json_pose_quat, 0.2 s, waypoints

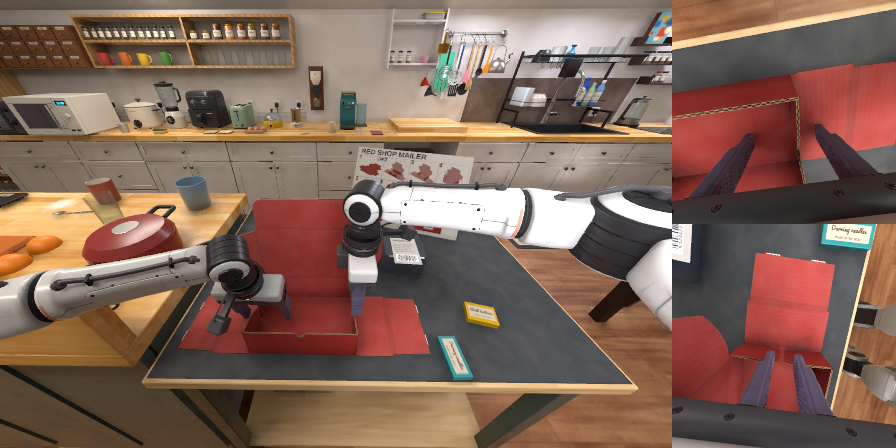R 476 -47 83, 0 1 -100, -100 3 0, 29. L 490 168 24, 27 0 -96, 3 100 0, 93. Base. Head 0 34. Camera 156 0 518, 83 0 -56, 0 -100 0
{"right": {"position": [0.476, -0.047, 0.083], "rotation": [0.002, -0.697, 0.717, 0.003], "gripper": 0.029}, "left": {"position": [0.490, 0.168, 0.024], "rotation": [0.137, 0.015, 0.990, 0.000], "gripper": 0.093}, "base": [0.000, 0.000, 0.000], "head": [-0.001, 0.600]}

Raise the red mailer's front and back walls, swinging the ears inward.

{"right": {"position": [0.477, -0.048, 0.074], "rotation": [0.000, -0.697, 0.717, 0.000], "gripper": 0.030}, "left": {"position": [0.485, 0.187, 0.021], "rotation": [0.093, 0.015, 0.996, -0.001], "gripper": 0.053}}
